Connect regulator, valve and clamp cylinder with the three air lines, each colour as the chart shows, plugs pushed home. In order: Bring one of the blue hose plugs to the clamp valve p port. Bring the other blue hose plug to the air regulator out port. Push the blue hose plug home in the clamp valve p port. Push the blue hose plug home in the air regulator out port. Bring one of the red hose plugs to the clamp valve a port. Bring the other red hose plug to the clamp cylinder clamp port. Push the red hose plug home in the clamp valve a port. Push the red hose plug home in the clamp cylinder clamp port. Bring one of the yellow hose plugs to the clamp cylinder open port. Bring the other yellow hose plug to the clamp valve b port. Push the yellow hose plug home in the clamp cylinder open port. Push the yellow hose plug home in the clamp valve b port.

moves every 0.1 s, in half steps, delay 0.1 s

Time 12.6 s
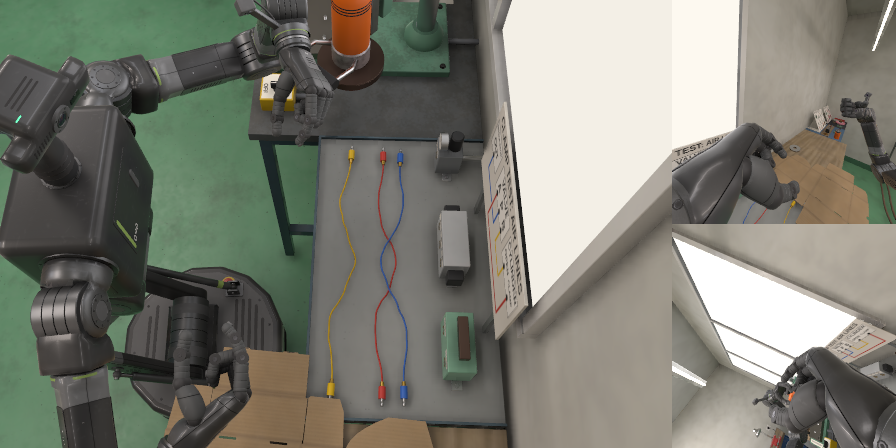C564 R461681300483458589598502520023t515521625i515573625m506544575r490540566l479539560e403769252 L478707395474558423428541555022t515479625i515427625m506456574r490460566l479461560e451761481

R549496498558490533500 L476532536476484445500
R555502497559488534500 L497524529480478445500
R560506500557488535500 L514516524485474448500
R565512502555488536500 L532510521490470452500
R568520503554486537500 L545510521493466455500
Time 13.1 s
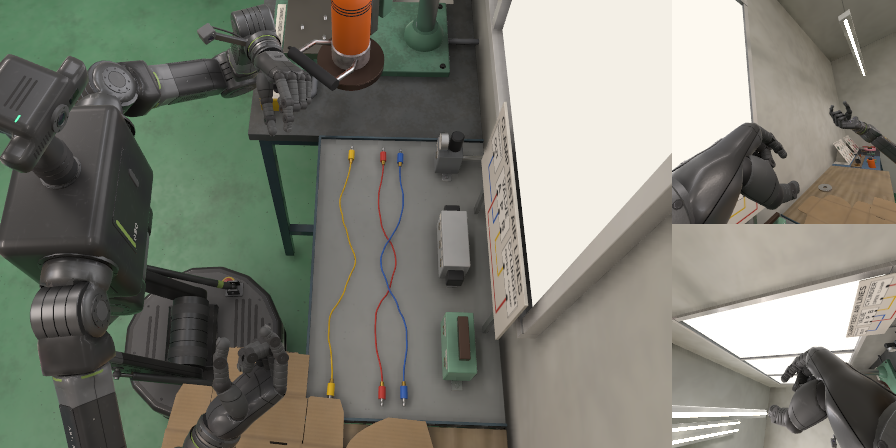C564 R475680298494416554592516535023t515521625i515573625m506544575r490540566l479539560e404775256 L477713402513547413449579534022t515479625i515427625m506456574r491460566l479461560e437780483

R571528506554486539500 L556510523498462458500
R575534511554488539500 L566512525503458460500e479536474
R577542514553490541500 L576516528507454463500
R578550518553490541500 L585522530512450465500
R575562521551492542500 L590530531519448471500
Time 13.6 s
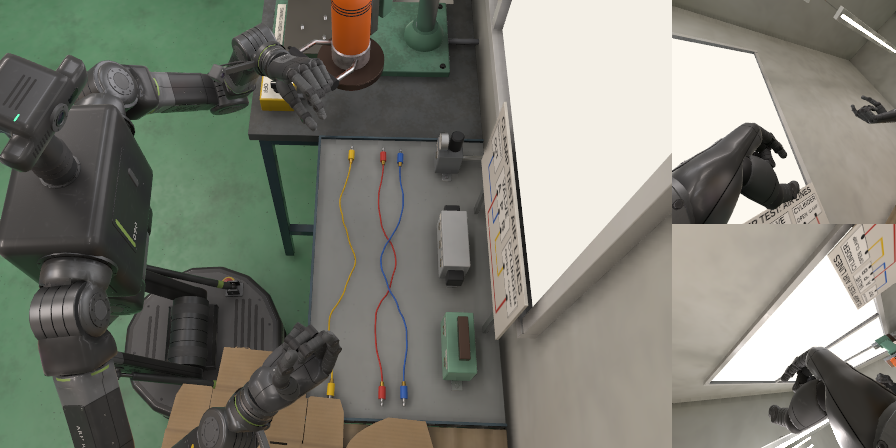C564 R493687298518403514581523553023t515521625i515573625m506544575r490540566l479539560e407776257 L493715407554536424469593521022t515479625i515427625m506456574r491460566l479461560e433788478

R574568524552492544500 L590536531523448478500
R571576527552494544500e543518526 L590544531530448484500
R568582531552498544500 L587550528534450488500
R560588536552502544500 L578554523536456494500
R552592537553506541500 L570556519538458498500
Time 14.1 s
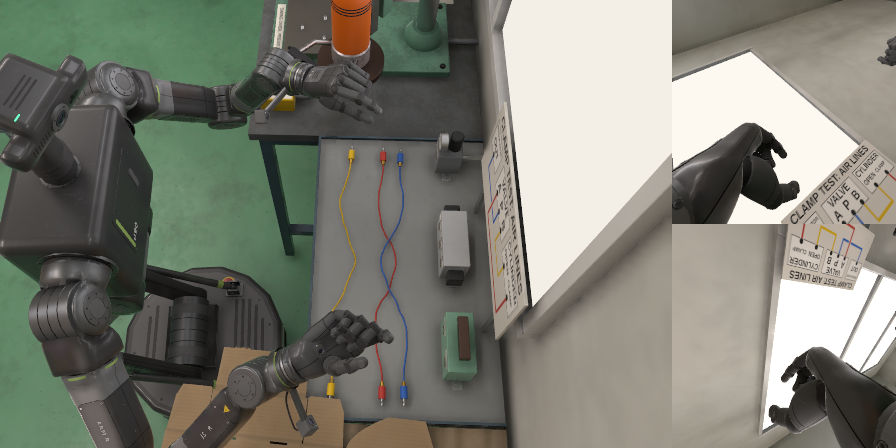C564 R516708303555423469569521569023t515521625i515573625m506544575r490540566l479539560e421782267 L520727417588535468475591533022t515479625i515427625m506456574r491460566l479461560e434793468

R544596539554510539500 L561560518540462503500
R537596539556514538500 L554562515540464508500e511508463
R526592539559518534500 L548564511541468511500e512506465
R517586536561524527500 L540566510542470513500
R507578534560528521500 L532570511542472520500
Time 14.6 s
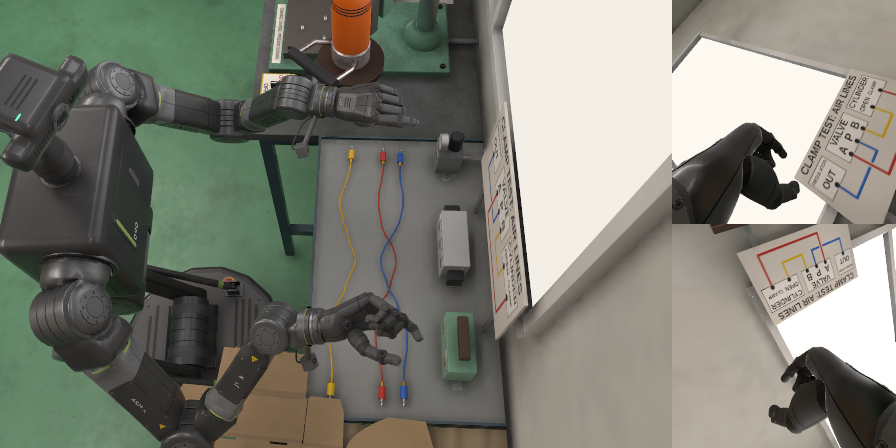C564 R526735311568468433572508569023t515521625i515573625m506544575r490540566l479539560e432799297 L535744422589544511458574553022t515479625i515427625m506456574r491460566l479461560e437795460

R499570530559530517500e523522616 L523574510540472525500
R493566526560534515500e527502573 L516578513538472530500
R489562520559536513500e532488541 L505580517535470533500
R486564514558536511500e529484525 L491580525528468538500
R483570511557536514500e528482515 L475584534522462543500e514488497
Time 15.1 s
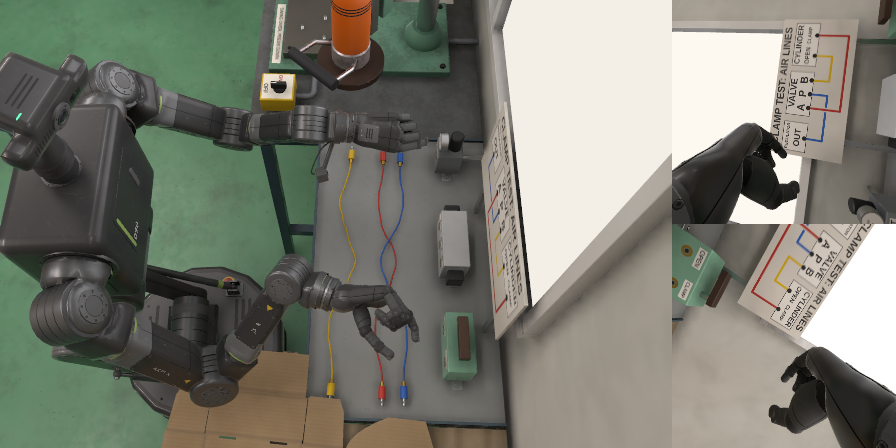C564 R526753316549513414587490548023t515521625i515573625m506544575r490540566l479539560e437801314 L540762427573552544432544559022t515479625i515427625m506456574r491460566l479461560e439794456

R478576509554538517500e524482506 L459578542511458543500e511490500
R471584509553538520500e515490516 L447572549503454540500e506496493
R469590508547538520500e499504535 L439560546494452535500e504498499
R467588509541534520500e488514546 L439548542491454527500e503498503
R469574508532528520500 L447534534491462521500
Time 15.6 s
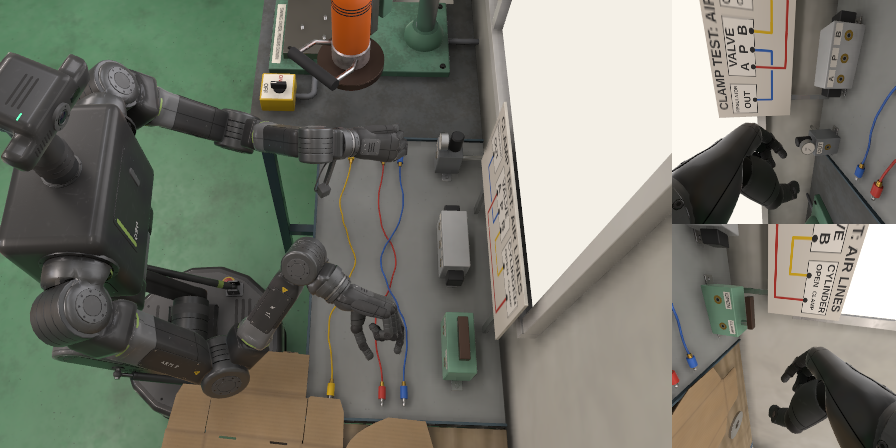C564 R519776319516558420599489511023t515521625i515573625m506544575r490540566l479539560e441798318 L528783438530566569406511531022t515479625i515427625m506456574r491460566l479461560e440793455

R475554508523518514500 L460524523493472514500
R484530504512510508500 L477510512496484506500
hold
hold
hold
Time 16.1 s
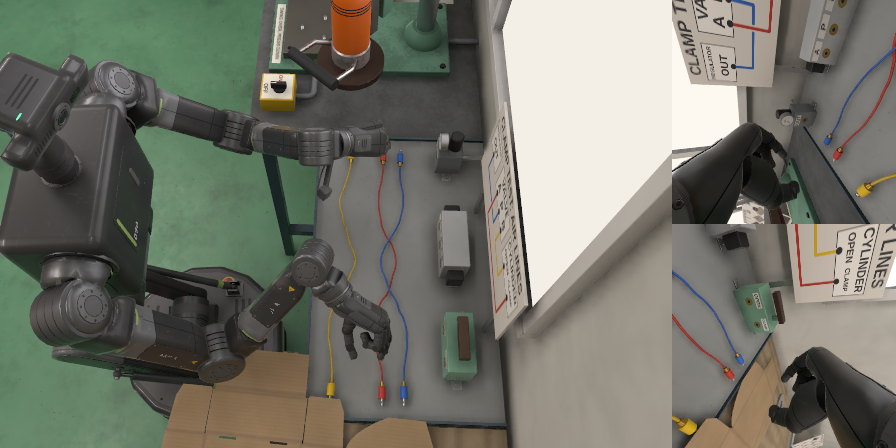C564 R513789321497572430600499495023t515521625i515573625m506544575r490540566l479539560e438801325 L519789444508572569400502510022t515479625i515427625m506456574r491460566l479461560e440794454

hold
hold
R497494499 L497496499
hold
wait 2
R510516492 L510516504
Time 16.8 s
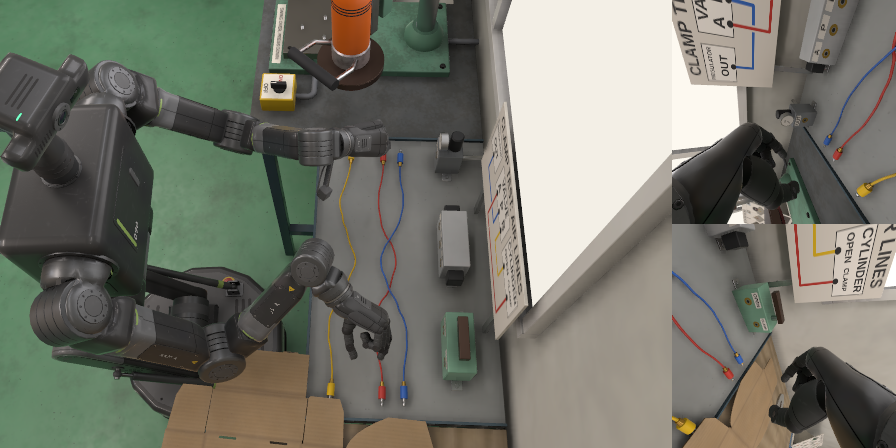C564 R513788321497572430600499495023t515521625i515573625m506544575r490540566l479539560e438801325 L519788444508572569401502510022t515479625i515427625m506456574r491460566l479461560e440794454

R524536486 L524534512
R539558480 L539558521499498503500
R549570478503498501500e498500473 L550572527
R553580477e507490448 L552580529
R554582474500498500500e516480433 L552580529
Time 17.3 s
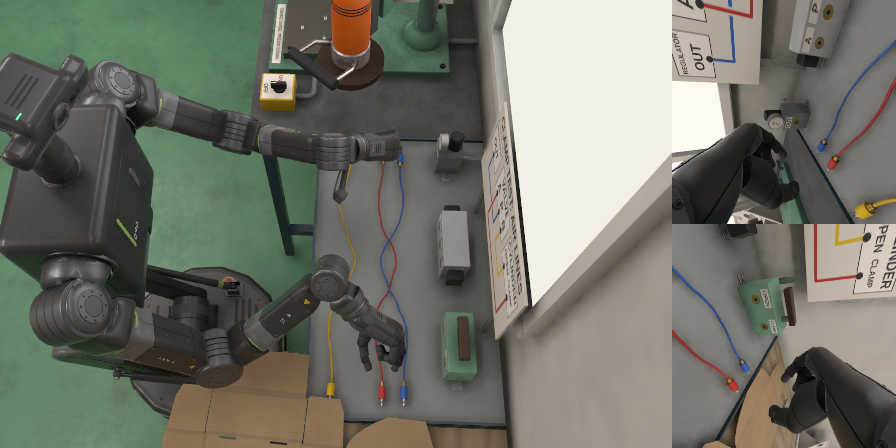C564 R524803316497572431600500495023t515521625i515573625m506544575r490540566l479539560e438800319 L529804449506572569400500509022t515479625i515427625m506456574r491460566l479461560e439795454

R546578475e515480446 L546576524
R539570478e511488474 L541570520
R529556486 L530558516500502500500
R516540491 L517540510
R506520498 L507520506
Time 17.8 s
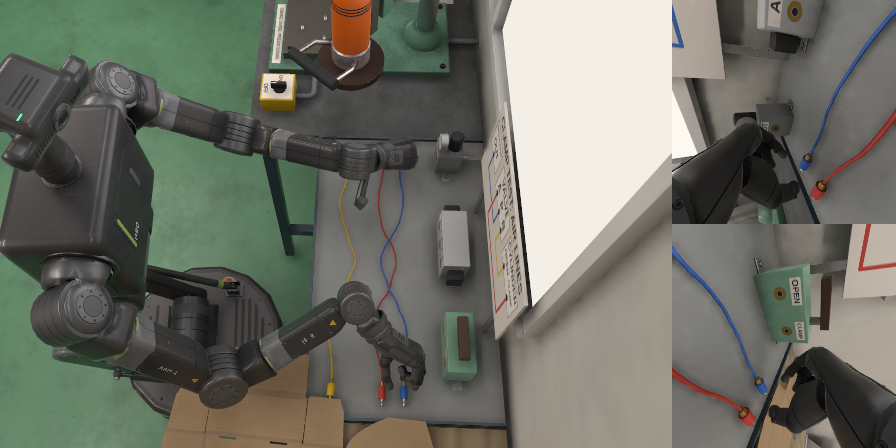C564 R533819311497572430600500496023t515521625i515573625m506544575r490540566l479539560e441798312 L538819454506572569400499509022t515479625i515427625m506456574r491460566l479461560e440794453

L501506502
hold
hold
hold
R499516498t500507500i500496500 L500514500t500494500i500504500
R499532498 L500530500
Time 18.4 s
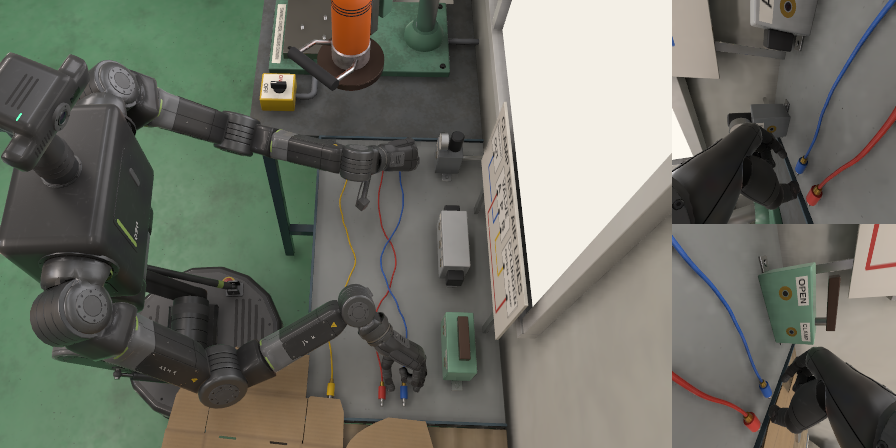C564 R533821311497572431600500496023t515521625i515573625m506544575r490540566l479539560e440798312 L539821454506572569400500509022t515479625i515427625m506456574r491460566l479461560e440794453

R498534501501500502500t500506500i500495500 L497534499t500494500i500505500
R498522501t500505500i500495500 L497522499t500495500i500505500
Rt500505500i500495500 L497510499t500495500
Rt500505500i500495500 L497502499499500498500t500495500i500505500
Rt500505500i500495500 Lt500495500i500505500
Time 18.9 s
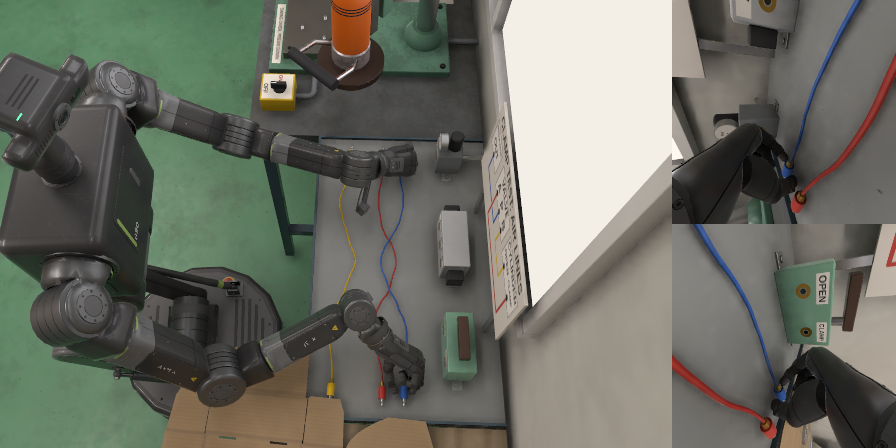C564 R533828311497572431600501496010t515530625i515566625m506544575r490540566l479539560e439799313 L539828454506572569400500509010t515471625i515434625m506456574r491460566l479461560e439795452

Rt500505500i500495500 L498498501t500495500i500505500
Rt500505500i500495500 Lt500494500i500505500
Rt500504499i500496499m500500499l500500499 Lt500498499i500502499
Rt501508497i501492497m500500497r500500498l500500498 Lt501494498i501506498m500500499r500500499l500500499
R499496503500498500500t501513495i502487495r500500497l501500497 L497496499t502490496i502511496m500500497r500500497l500500497
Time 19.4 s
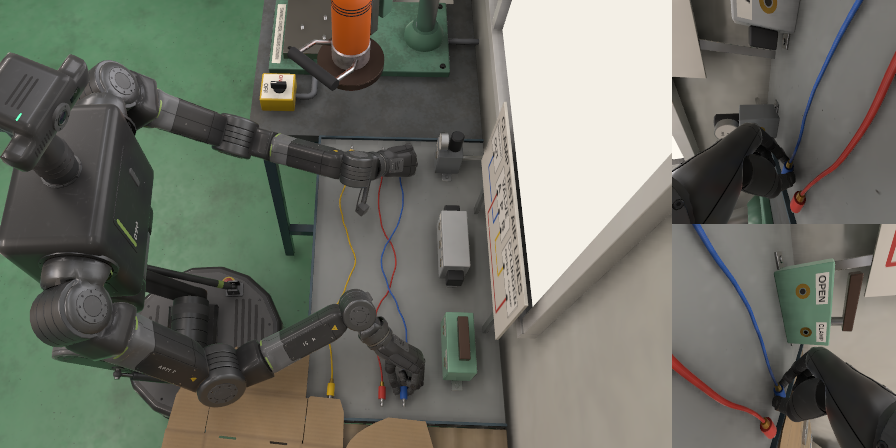C564 R533828311497572431600500496003t515534625i515562626m506544574r490540566l478539560e439799313 L539828454507572569400500509004t514466625i515438626m506456574r491460566l479461560e439795452

R500482515500496500500m500500497r500500497e508492493 L498482490503502501500t501492498i501507498
R498464533500490500500t501514495i502487496m500500497r500500497l501501497e514486486 L498464484506508504500t501495498i501505498m500500497r500500497l500500497
R499448552498476501500m500500497r500500497e512488487 L499450487513522512500i501505499m500500497r499500497
R498444565497462503500m500500497r500500497l500500498e507494491 L499446498519534520500m500500497l500500498
R499444574497454503500m500500497r500500497l500500498e506496493 L499448507525540524500m500500497r500499497l500499498
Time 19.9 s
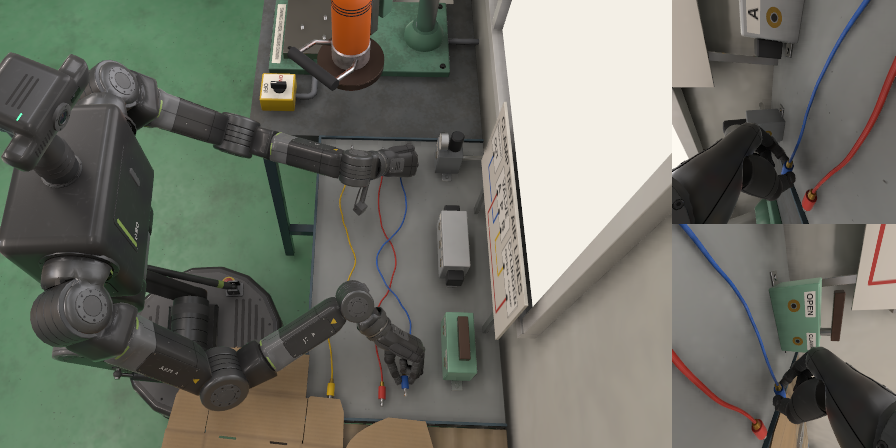C564 R534822317503572430600501505002t515535624i515561625m507544570r490540561l479540555e441797311 L539822452509569572401496516003t515466624i516439625m506456570r490460562l479461556e440794453

R500450580495450504500e507494495 L499452509525542524500t500494499i500507498m500500497
R499462584495450504500m500500497r500501498l500501498e508492499 L499466507526544526500t500495499i500506498l500499499
R498476587498450505500 L500476504526544526500r500499499
R500488591498450505500m500500497r500501498l500501498 L500490500528544526500t501494498
R500498592498450505500 L500500500527544524500t501492498i501506498m500500499
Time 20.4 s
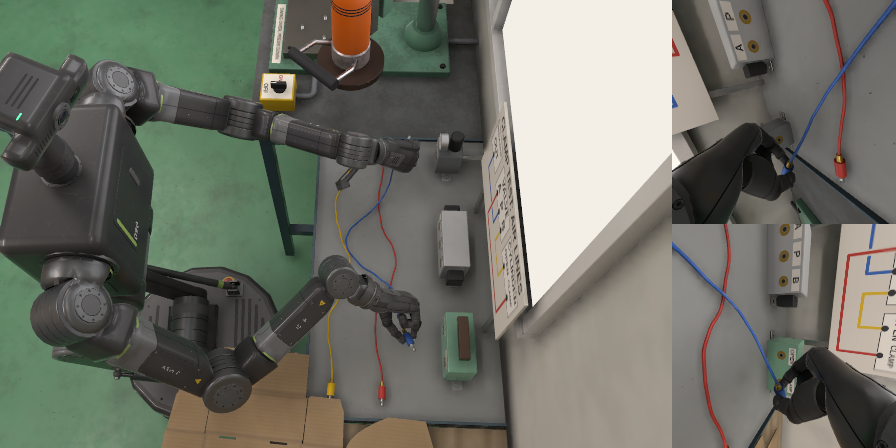C564 R535811338529570435589506546002t515536624i515561626m507544565r490541558l478541552e442796310 L540812453524555580418468547003t515466624i515439625m507456566r490459559l478459554e442789462

R501502594497450503500 L497506499525544524500t501494499i501505499r499499499l500500499
R501504594497450503500t502512496m500501499r499502499 L497506499526544526500t501493498i501507498
R500504592498450505500 L498504501526544526500t501492498i501508498m500500499r500500499
R500504592498450505500 L498506501525542524500t501491497i501510497m500499498r500500498l501499499
R503504594498448505500 L498506501527544524500t501490497i502511497
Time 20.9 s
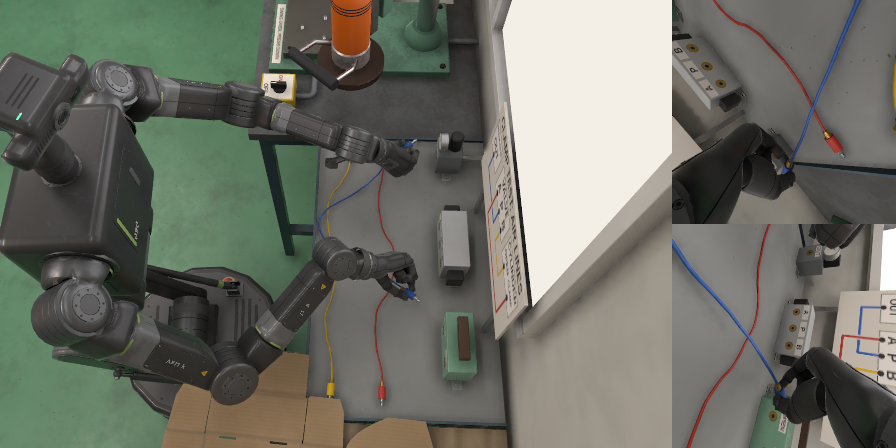C564 R537812363552569450561511579003t515535624i515561625m507545563r490542556l478542551e446793314 L541813453544544578450440562003t515465624i515439625m507456565r490458558l478459553e444784468

R504504591497450503500 L499506498525544524500t501488496i502512496r500499498l500499499
R505504588497450503500 L501506502526542526500i502513496m500500499
R507506581498452505500 L504508500525540524500l500500499
R519514563498456505500 L515514500524538523500
R532522541500460504500 L528520500521534520500
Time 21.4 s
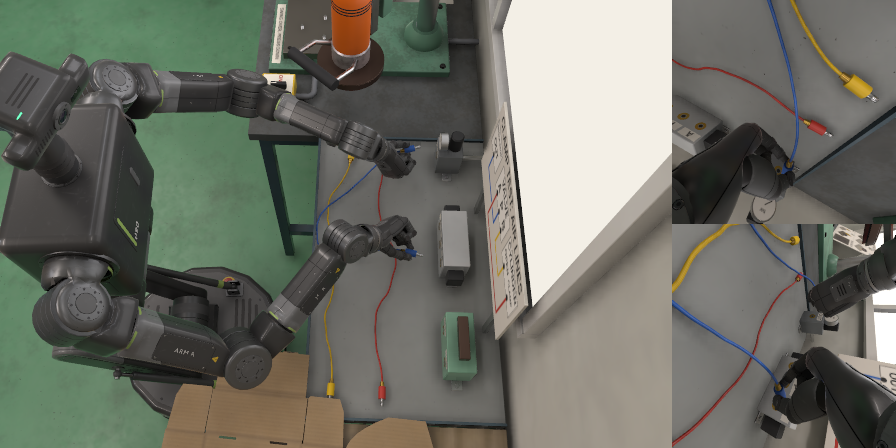C564 R539814387566570474521516597003t515535624i515561625m507545563r490543556l478542551e453787320 L542815453563538567488419557003t515465624i515439625m507455563r490457556l478458551e446779471

R537524517499470503500 L533522497515526516500
R533520502501478502500 L531520496511520511500
R519512494 L518512497t501490497i502511496
R505502496 Lt501491498i501509497
L497496499500500500500t501495499i501505499
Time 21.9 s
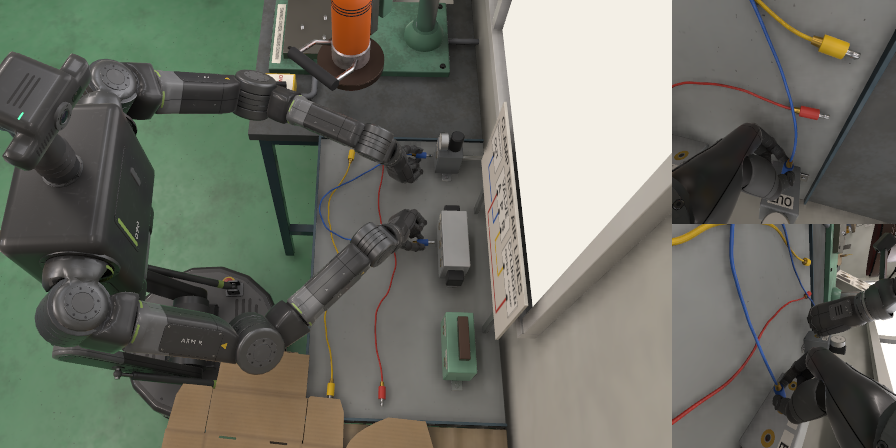C564 R547820393569572490497517598003t515535624i515561625m507545563r490543556l478542551e458780324 L550821453572539558510412546003t515465624i516439625m507455563r490457556l478458551e451776467

R497496499500500500500 Lm500500501r500500501l501500501
Li501506498m500501502r500501502l501501502
hold
hold
hold
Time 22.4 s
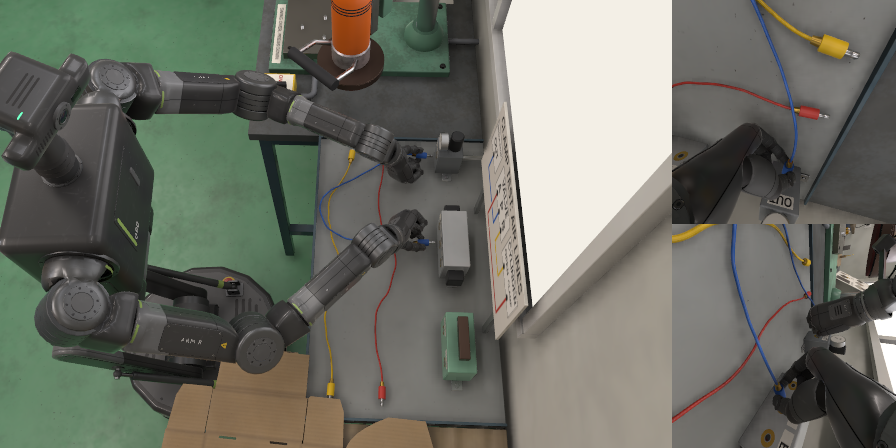C564 R547820393569572490497517599003t515535624i515561625m507545563r490543556l478542551e458780324 L550821453572539558510412546003t515466625i516439625m507456565r490458558l479459552e451776466

L497496497
hold
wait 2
R499498496500504500500t502519493i504480492 L500496500500498494500t500491497i501509497m500500501
R501498493499508498500t503525490i505474489 L503494501500496489500t501488496i502512496m500499500
R502498495t503526489i505474488 L503494501m500499499r500499499l500499499
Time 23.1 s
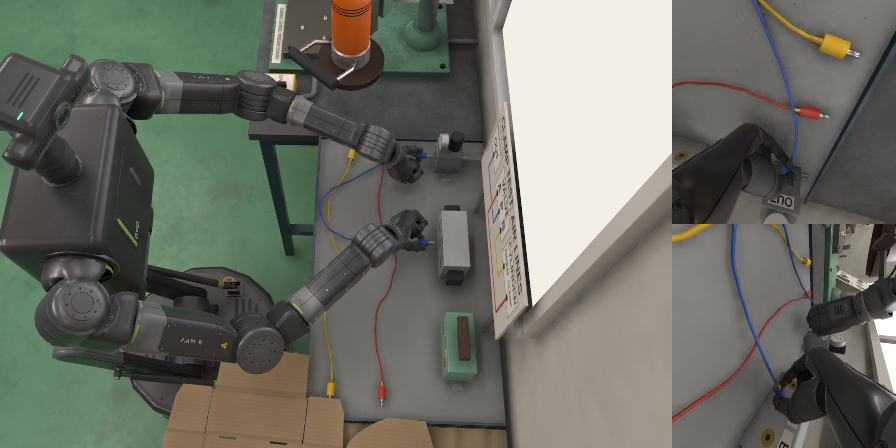C564 R547820393568572489498517599002t515536624i517560625m507545563r490543556l478542551e458780325 L550820453572537558507412547003t515465624i515439625m507456565r490458558l479459553e451776467

R505496496i504474488 L504496500m500499498r500499498
R507496497 L508498499l500499499
R510496498 L509498496
R510498498 L509496496
R509498496 L510496498
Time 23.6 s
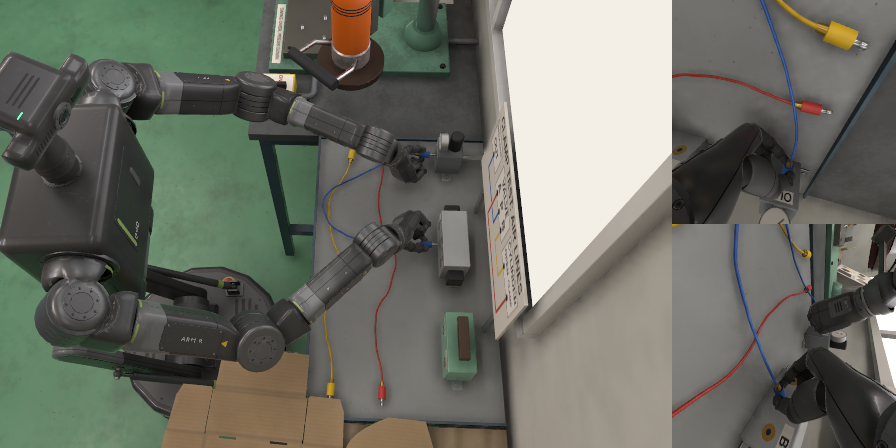C564 R549820392569572487500517598002t515536624i516560625m507545563r490543556l478542551e459780326 L552820453572536559505412547003t515465624i516439625m507455563r490457556l478458551e452776466

R509496496 L512494497
R511496496 L512494497t501487496i502514496m500500499
R516496496 L516494498t500485495i502516495
R517496495 L519494499t501482493i503519493
R517496493 Lt500479492i503521491
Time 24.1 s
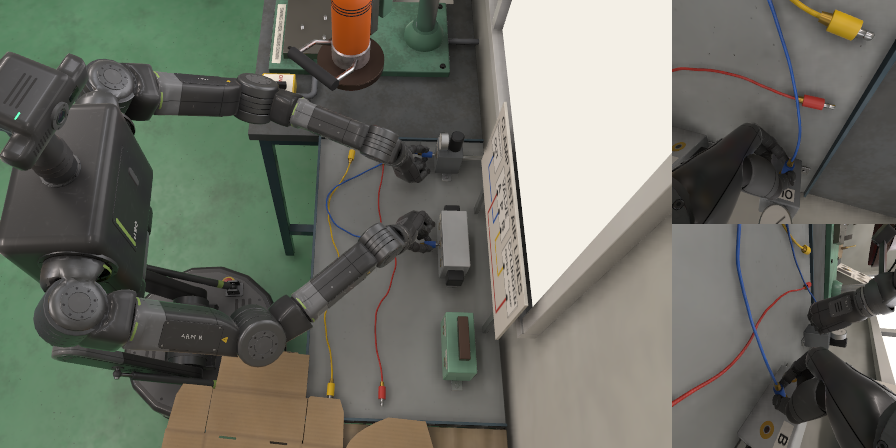C564 R551819392568572487500517598002t516536624i516560625m507545563r490543556l478542551e460778328 L554820453572536559505412547003t516465624i516439625m507455563r490457556l478458551e453774463

L510494498t501477491i504524490
Lt500475490i505526489
hold
hold
R502498495t500513495i502486495 L503496501t500488496i502514496
R494498496t499500500i500499500 L496496500t500501500i500501500
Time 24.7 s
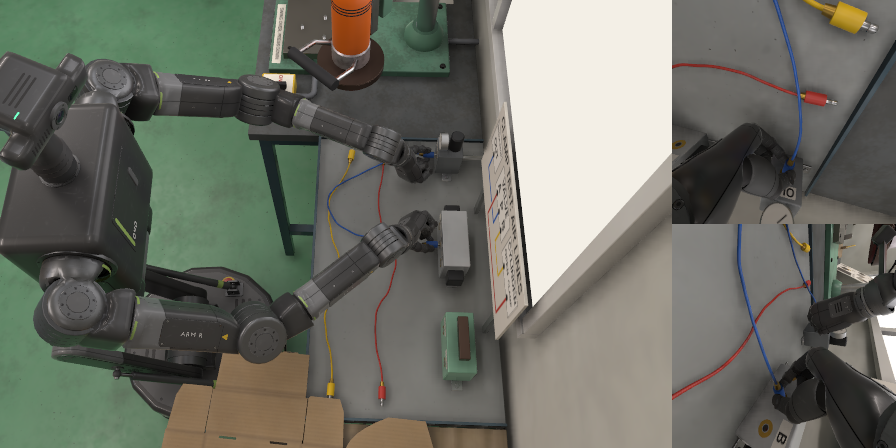C564 R553819392568572488500517599002t516536624i516560625m507545563r490543556l478542551e461777328 L555820453572536559506412547001t517464624i516439625m507455562r490457556l478458551e454774462

R480500497t500499500i500501500 L480498499500500500500i500499500
R466502501t501499500i500501500 L467500498t500501500
R468500502t501498500i500501500 L467500498501500502500t500501500i500499500
Rt501498500i500502500 Lt500502500i500498500
Rt500495500m500500502r500499502l500499501 Lt500504500m500500502r500501501l500501501
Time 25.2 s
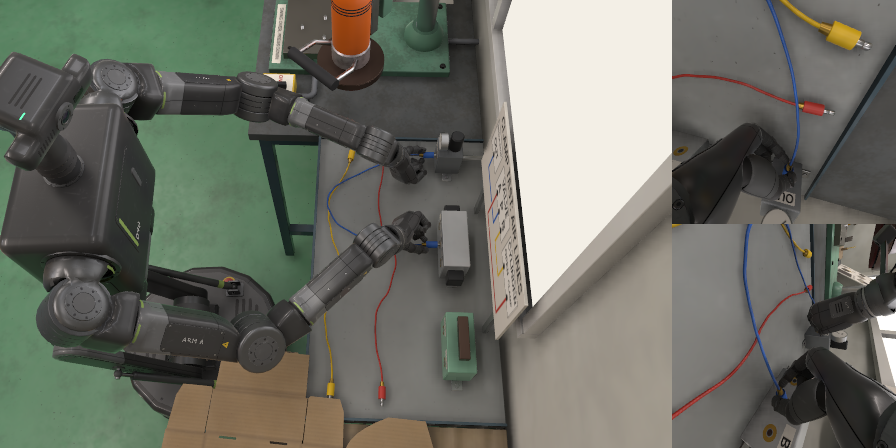C564 R548820392569572487500517598005t517534624i516563626m507545563r490543556l478542551e458781325 L551820452572536559506412547005t516466624i516437626m507455562r490457556l478458551e451776466

Rt499496500i499501500m500501504r501497503l500500503 Lr500502504l500500503
Rm500498507r500498506l500499503 Lt499503500m500501507l501502505
Rt499499500m500499505r500499504l501498506 Lm500503506r500501507l500501503
Rt499503500i500496500m499499507r500500507l501498506 Lt499497500i500504500m499501509r500501507l501502505
Rt499505500i500493500 Lt499495500i500506500
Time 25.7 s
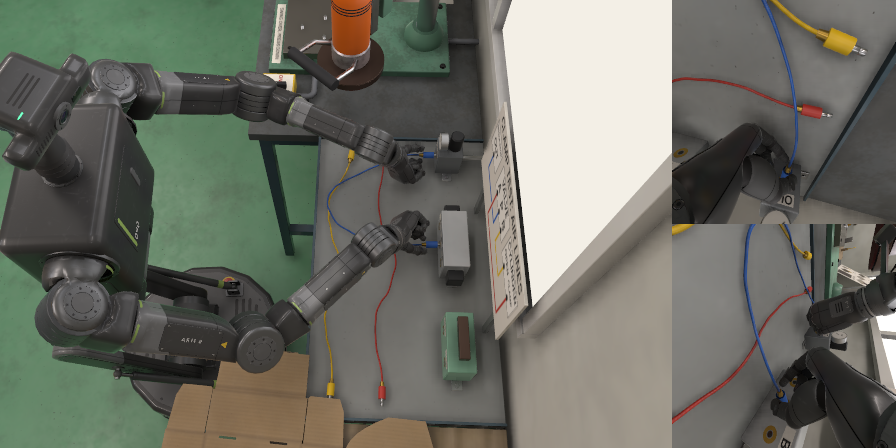C564 R548820392569572487500517598010t516529624i515565626m507544570r490540562l478539557e458780325 L551820452572536559506412547009t515471624i516435626m507457569r490460563l478460556e451776466

Ri501493500 L497498499t500495500i500506500
R499500498t500504500i501493499 Lt500495500i501507500l500500501
Rt500504500i501493499 Lt500496500i501507500
Rt500504500i500499500 Lt500496500i501504500
R497496497499502498500t500501500i500498500 Lt500497499i500506498
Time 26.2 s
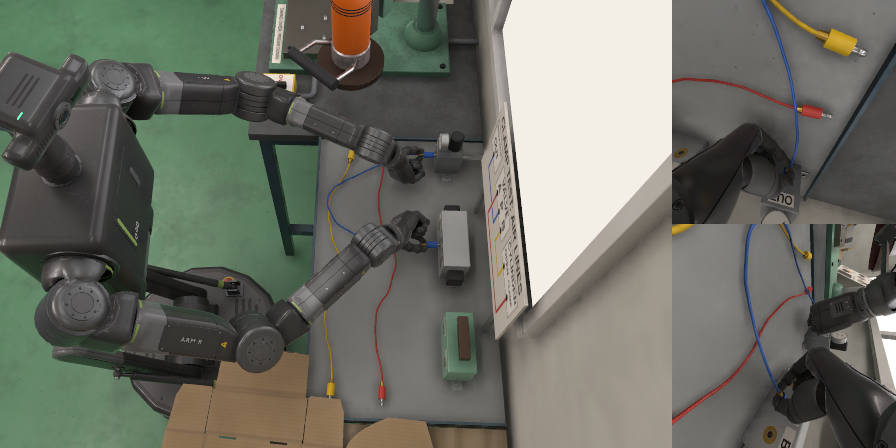C564 R548820392569572487500517598000t515535625i516556626m506544574r490540566l479539560e458780325 L551820453572536559506412547000t515464625i516444627m506457574r490460566l479461559e451776466

R501496497t501508497i502491496m500500499r500500499l500500499 L502496499t501489496i502513495m500500498r500500498l500500498
R506496498t501515494i503482492m500500497r500500497l501500497 L506494500t502481492i504521491m500500497r500500497l501500497
R511494496t502520492i504478490 L512492497t502478491i504522490m500500497r500500497
R517494493i504480491m500500497r500500497l501501497 L520492496i504523490m500500497r500500497l501499497
R521494494m500500497r500500497 L525490497m500500497r500500497
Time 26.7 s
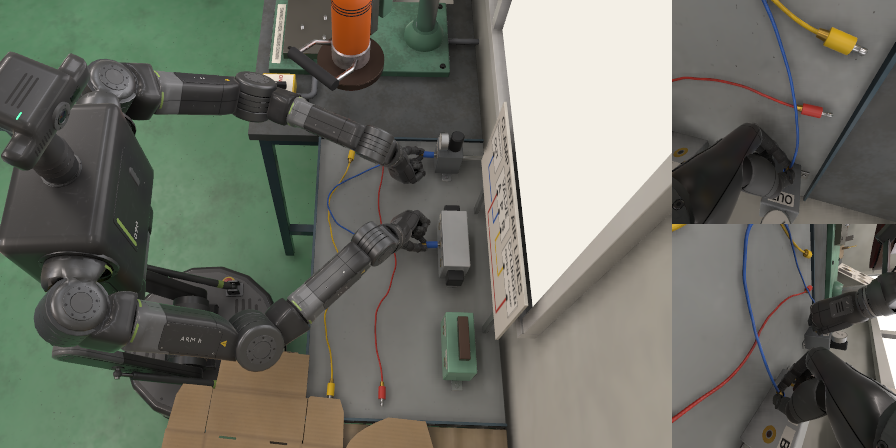C564 R548820392569571487501518598000t516537624i516555625m506544572r490540564l479539557e459780326 L551820453572537559507412547000t516463624i516445626m506456572r490460564l479461557e452776465

R527496493m500500497r500500497l500500498 L529492497m500500497r500500497l500500498
R531496492i504480491m500500497r500500497l500500498 L532492498m501500497r500500497l500500498
R533498491 L534492499
R532498489m500500497r500501497l500501498 Lm500500497r500499497l500499498
R527500487
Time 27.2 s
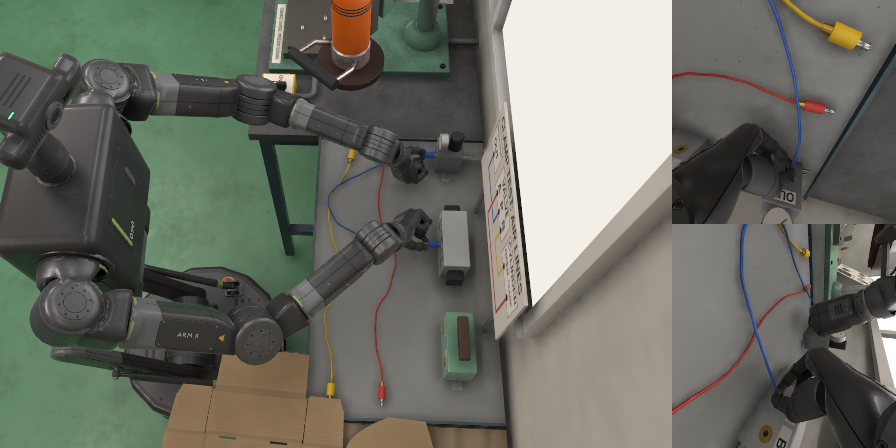C564 R550819393568572487500517598000t519536624i516554625m506544567r490540560l479540554e460778328 L552820452571538560507412547000t518462624i518444626m507456567r491460559l479460553e454774462

R511500489m500500497l500501498 L513496501500502496500m500500497
R501500491m500500497r499501499 L501496504m500499498r499499499l500499499
R494502491 L495498504
R489500494 L490498502
R491500495500500500500m500501499r500501499l500501499 L492498501i503524489m500499499r500499499
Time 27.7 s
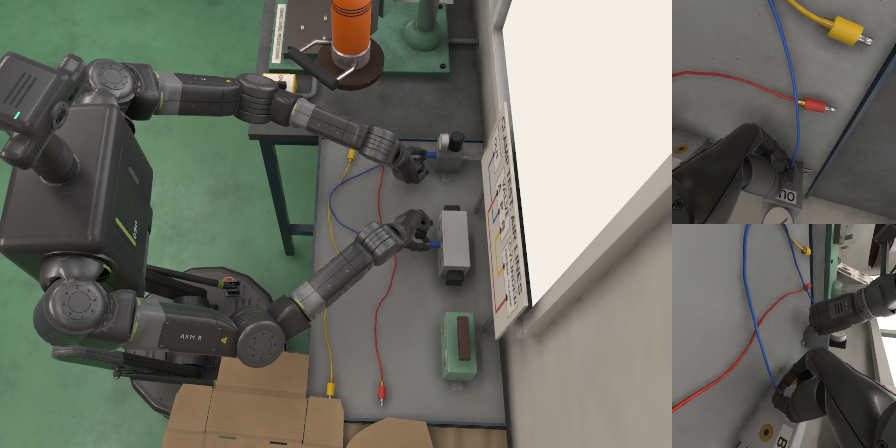C564 R550819393569571487501517598000t517537624i516555625m506544563r490541557l478541552e459779326 L553820452572536559506412547000t517462624i518444626m506455563r490459557l478459551e453775464

hold
hold
R494498496
hold
Rt501516494i503483493m500499501r500501500l500499501 Lt502483493i504520491m500501501r500499500
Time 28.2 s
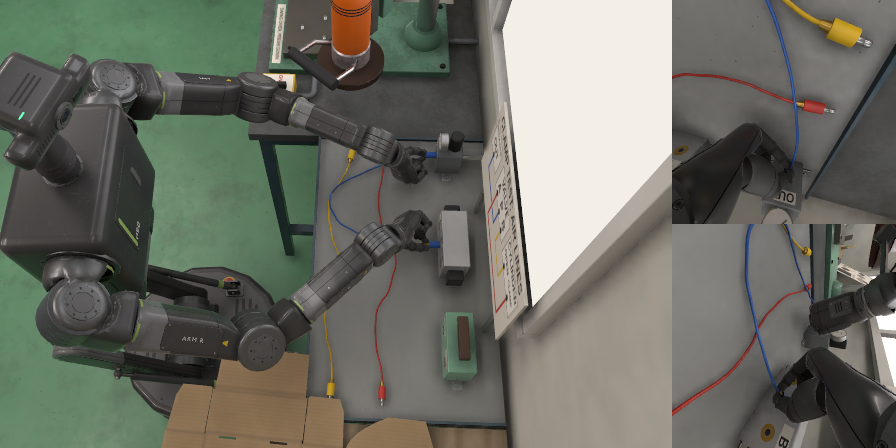C564 R550820392569571487501517599000t516537624i516555625m506545562r490542556l478542551e459780326 L552820452573536559506412547000t515462624i516445626m506454563r490458556l478459551e452776465

R496498495t500504498i501496498m500500502r500499504l501498502 L498496501t501496498i501506497m500499503r500501502l500500503
R490488497t499489500i499512500m500497507r500498508l500499505 L491488495t500512500i499489499m500501505r500502507l501502507
R478470500t499484501i499517500m500499510r500499506l500499505 L479476485t500517501i499483500m500501506r500502508l500501505
R468456489501508497500t499484501i499518500r500500503l500499503 L470466478496494495500t500517501i499482499m500501505
R462454470501520497500t500492500i500508500r500500502l500500502 L466466479489482489500t500508501i500491500l500500502
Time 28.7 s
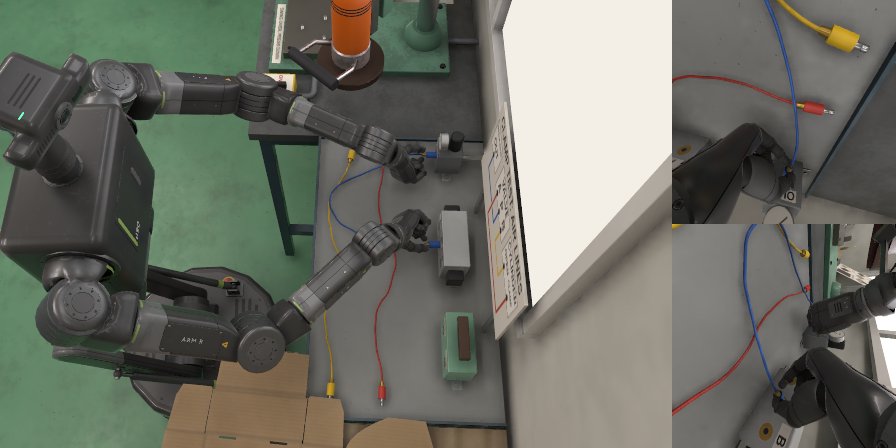C564 R548817392569571487501517598010t515529624i516565625m506543570r490541563l478540555e459780324 L551818451572536559506412547010t515471624i515436625m506456568r490460563l479460557e451776466

R464466448503534497500i500502500m500500502r500500502 L468474485483470483500i500498500m500500502r500500502
R471482432503542497500i500499500r500500502l501500502 L475486493478462478500m500501504
R478496423505546496500 L483494500475458476500i500501500
R481500421505548496500 L484498504475458476500m500500502l500501501
R479500422503550497500l500499501 L484498504475456476500
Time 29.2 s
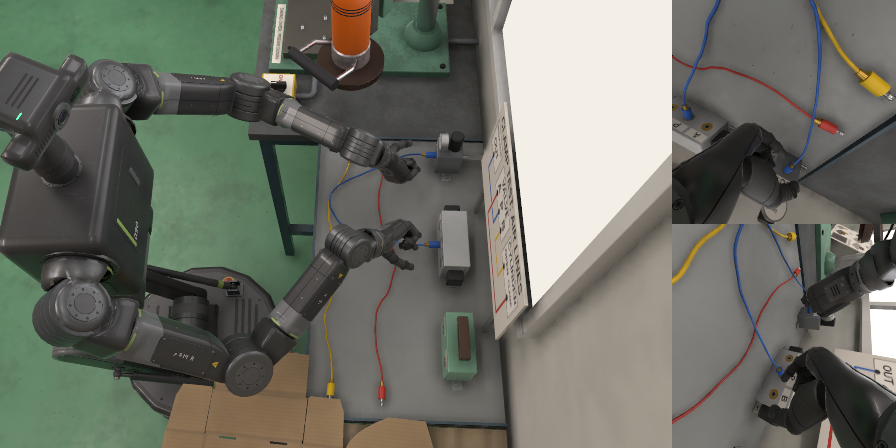C564 R540811379565570470529514595022t515521624i515573625m506543574r490541565l479540558e452787315 L544813449561536570480421558022t515479625i515427625m506457574r490460566l478460559e447780468

R479498422503550497500 L484496504475456476500
R479498422502548495500 L484496504475458476500
R481500419502548495500 L483496507474456474500
R481500419502548495500 L485496506474456474500
R481500419503548497500 L485496506475456476500
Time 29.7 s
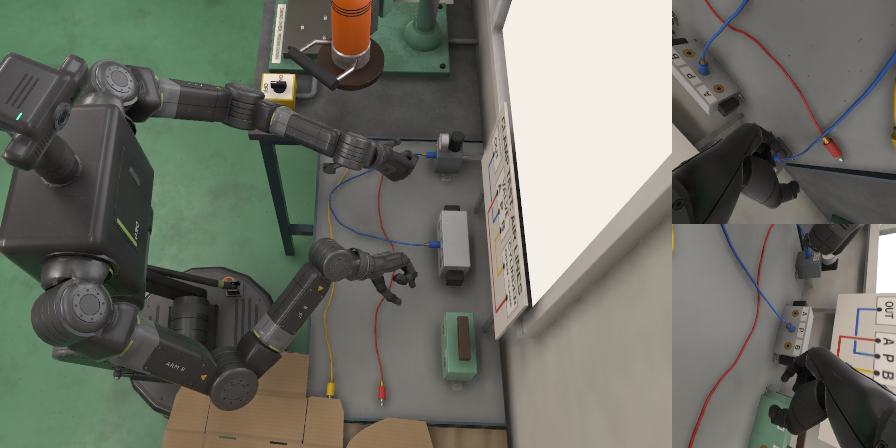C564 R535811358549569447566509574023t515521624i515573625m506543574r490541566l478539559e445794310 L539813451540543581442444559022t515479625i515427625m506456574r490460566l478461560e443786466

R481500421503548497500 L485496506475458476500
R482498419502550495500 L485494506477458475500
R483500421502548495500 L485496506477458475500
R483502421503546497500 L484496509475458476500
R481508421503546497500 L484502509476458477500
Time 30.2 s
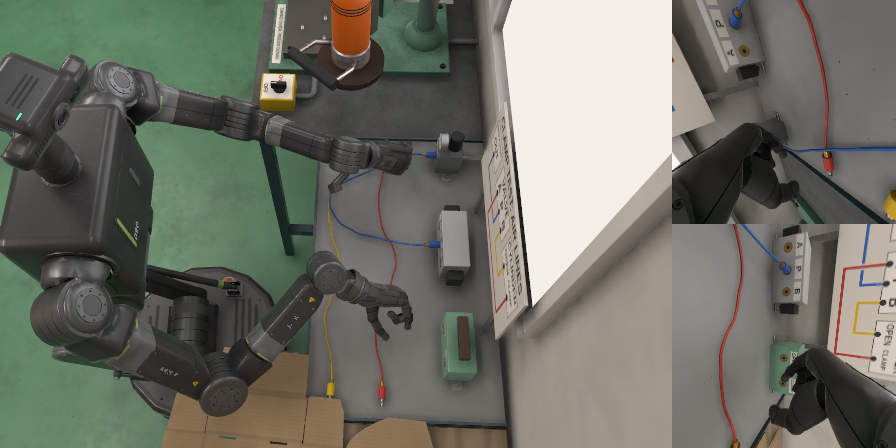C564 R529811335524570433593504536023t515521624i515573625m506543574r490541566l478539559e439798308 L535813453517557581411474537022t515479625i515427625m506456574r490460566l478461560e439793461

R480516424503544497500e491504488 L483508507478462478500
R482524428503540497500 L481518506481466480500
R481532432501534497500 L482524503482470481500e485516489
R481536443501528497500 L484528502485474484500
R487530456501520497500 L486522503491480488500
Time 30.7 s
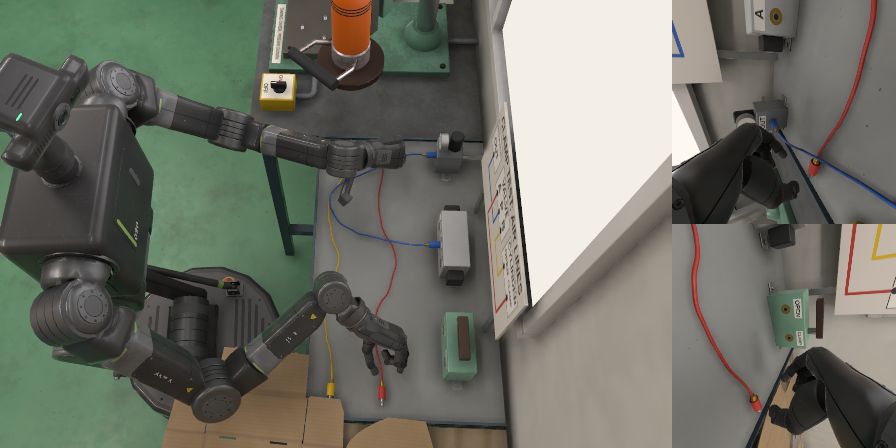C564 R524817317503572430600501505023t515521624i515573625m506543574r490541566l478539559e436799306 L530817455506569573401494513022t515479625i515427625m506456574r490460566l478461560e436797457

R491520471499512498500 L490516502493488494500
R495508487500506500500 L496506501
hold
R499496503500500500500
hold
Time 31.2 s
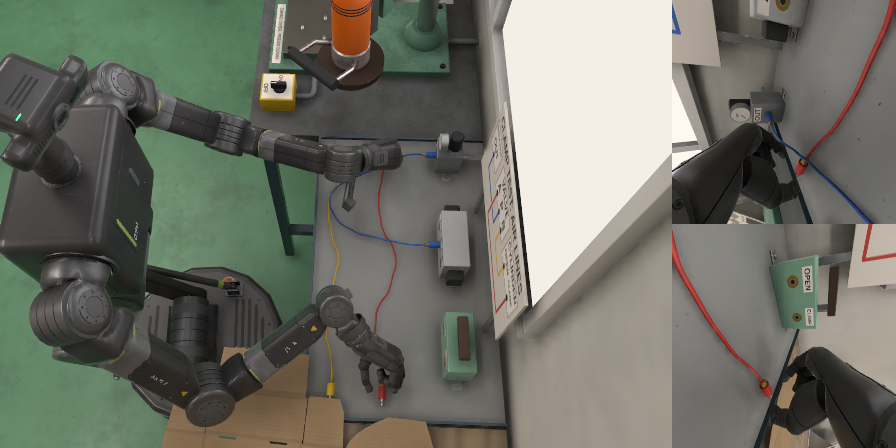C564 R522822311496572431600500494023t515521624i515573625m506543574r490541566l478539559e434800304 L529821455502572569400500503022t515479625i515427625m506456574r490460566l478461560e434798456

hold
R498498501
hold
R498500501
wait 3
R496514501t500504500i500496500 L497514503t500494500i500505500
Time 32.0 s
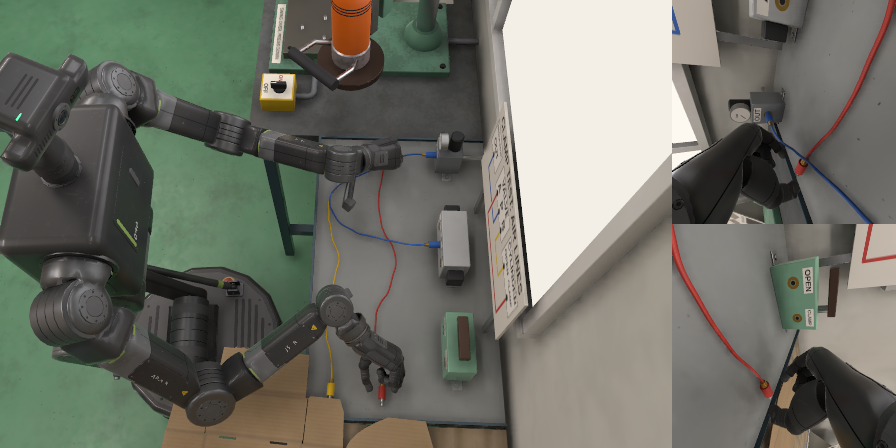C564 R522822311496572431600500494023t515521624i515573625m506543574r490541566l478539559e434800305 L529821455502572569400500503022t515479625i515427625m506456574r490460566l478461560e434798456

R496530501500498500500 L497530503
R498532501i500496500 L494534502t500494500i500505500
R497522499t500503500i500496500 L497522499t500494500i500505500
R498510501t500503500i500496500 L497512499t500495500i500505500
Rt500503500i500496500 Lt500495500i500505500
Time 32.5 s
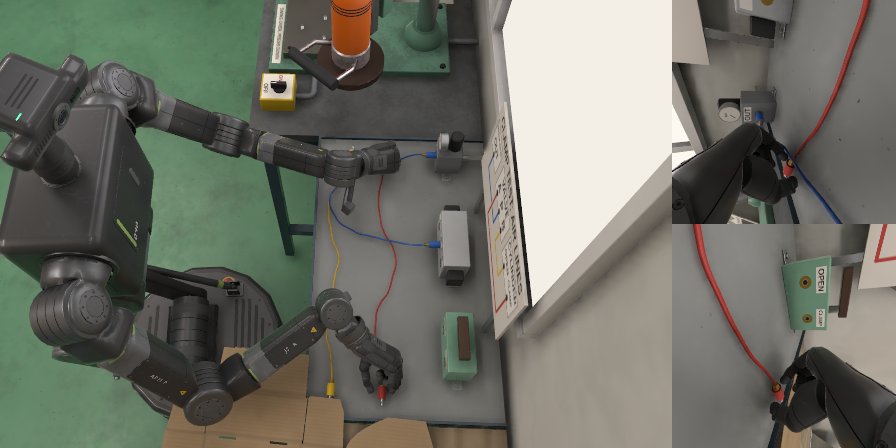C564 R521828311497572431600500495015t515525624i516568625m506543574r490541566l478539559e432801305 L528828455502572569400500503011t515471625i515434626m507456574r490460566l478461560e432799456

Rt500503500i500496500 Lt500494500i500506500
Rt500503500i500496500 Lt501494500i501506500
Rt500503500i500495500 Lt501494500i501507500
Rt500503500i500495500 Lt501495499i501506499
Rt500503500i500495500 Lt501489497i502512497m500500498r500500498l501500498
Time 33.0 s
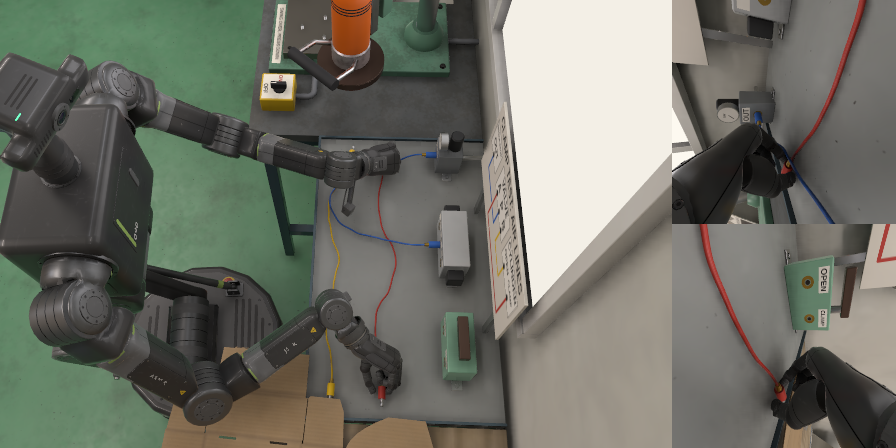C564 R522828311497572431600500495008t515530624i515562626m506543574r490541566l478539559e433801305 L529828455503572569400500503003t515466626i515438627m507456574r490460566l478461560e432799456

R498496501t500503500i501494500 L498498501t502483494i503517494m500500497r500500497
R499484509500498500500t500504501i501494500 L498484490500504500500t502483494i503518494m500500497r500500497l501499497
R501466519498492501500t500502499i501496498 L498468475500510500500m500500497r500500497
R503450518497476503500t501508498i501492497m500500498r500500498l501501499 L501450465502524499500t501488496i502513496m500500497r500500497l501500498
R504444511494462507500i501493497m500500497r500500497l501501497 L503442460503536501500t501491497i502510497m500500497r500500497l500500498
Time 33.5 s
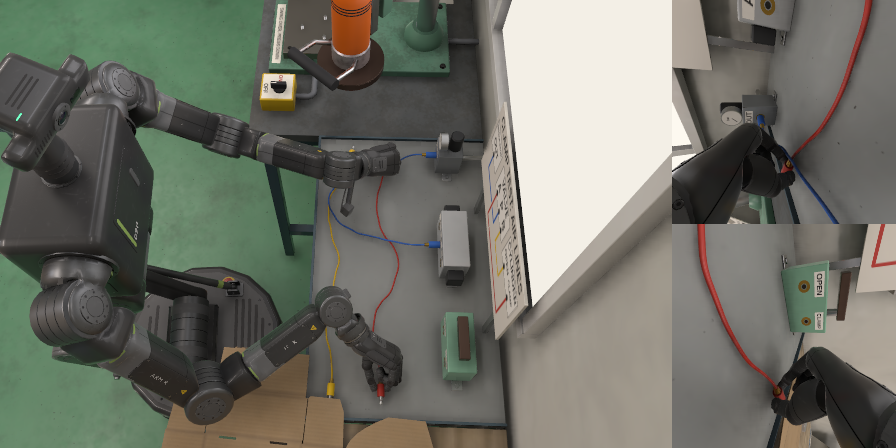C564 R522825313498572430600500498005t515531625i516558626m506543574r490541566l478539559e433801305 L529825453505572569400500507002t515464625i515439626m507456571r490460563l479460556e432799455

R507444506493454509500t501507498i501495498m500500497 L504442457503546503500m500500497r500500497l500500498
R509450505493450509500t501506498m500500497r500500497l500500498 L506450455503550503500m500500497r500499498l500499498
R511462506493450509500t501507498i501494498m500500497r500500497l500500498 L507462452501552502500t501489497i501511497
R512476508493450509500t501508498i501492498m500500497l500500498 L508474449501552502500t501487496i501513496m500500498r500499499l500499499
R511488511493448509500t501509497i501491497m500500497r500500497l500501498 L508488445501552502500t502486496i502514496m500499498r499499498l500499498
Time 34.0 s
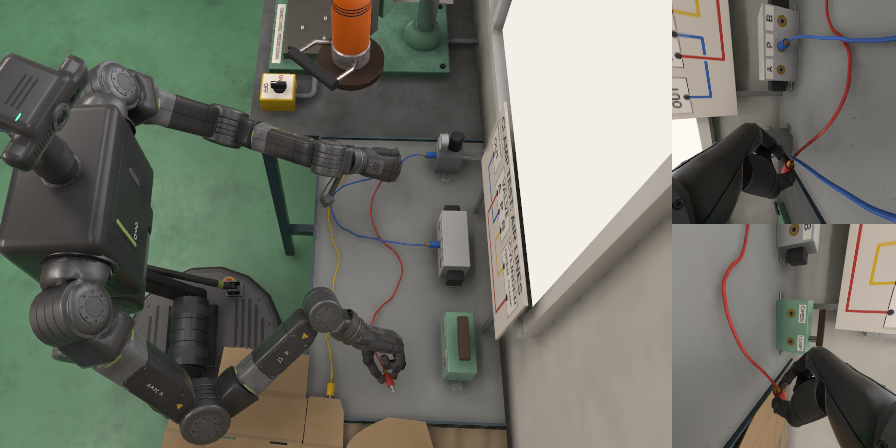C564 R526812316523568430591510540004t515532624i516559625m506544569r490541561l479540555e433796293 L532812440533571563412498548002t514465625i516439626m507456566r490459559l479459553e433797463

R512498513493448509500t501510497i502490497m500500497l500501498 L507498443501552502500t502485496i503515495m500499498
R510502513493450509500t501511497i502488496m500500497r500501497l500501498 L507502443501552502500t502484495i503516495r500499498
R512504514493450509500t501512497m500500497l500501498 L510504444501552502500t502483495i502517494m500500499
R512504514493450509500m500500497l500501498 L510504444501552502500m500500499r500499499
R512504514493448509500m500501498r499501499 L509504442501552502500r499499499
